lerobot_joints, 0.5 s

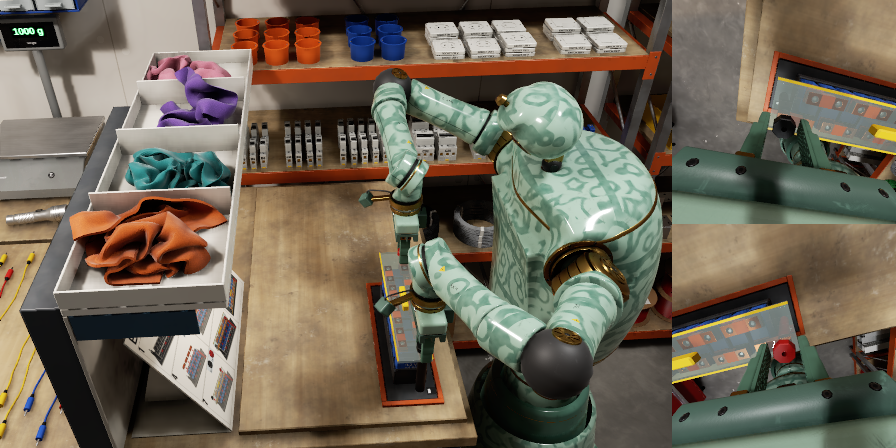R joints 123 23 -100 122 -100 94 -111, 363 -52 148, -1 0 -100, -5 -100 0, 36. L joints 138 57 -118 135 136 -95 101, 361 227 147, 0 0 -100, 1 -100 0, 36. Torso joints 274. Base. Camera 558 1042 1077, -3 -79 -61, -100 6 -2
{"right_j1.pos": 123.2, "right_j2.pos": 23.0, "right_j3.pos": -100.3, "right_j4.pos": 121.6, "right_j5.pos": -99.9, "right_j6.pos": 93.8, "right_j7.pos": -110.6, "right_grip.pos": 33, "left_j1.pos": 137.8, "left_j2.pos": 56.8, "left_j3.pos": -118.2, "left_j4.pos": 134.8, "left_j5.pos": 135.8, "left_j6.pos": -94.8, "left_j7.pos": 100.5, "left_grip.pos": 33, "t1.pos": 274.4, "forward.pos": 0.0, "left.pos": 0.0, "turn_left.pos": 0.0}

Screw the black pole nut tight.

{"right_j1.pos": 124.6, "right_j2.pos": 22.6, "right_j3.pos": -101.5, "right_j4.pos": 121.5, "right_j5.pos": -98.5, "right_j6.pos": 92.3, "right_j7.pos": -143.8, "right_grip.pos": 20, "left_j1.pos": 138.0, "left_j2.pos": 56.9, "left_j3.pos": -118.3, "left_j4.pos": 134.8, "left_j5.pos": 136.1, "left_j6.pos": -95.0, "left_j7.pos": 101.1, "left_grip.pos": 20, "t1.pos": 274.3, "forward.pos": 0.1, "left.pos": -0.1, "turn_left.pos": 0.0}
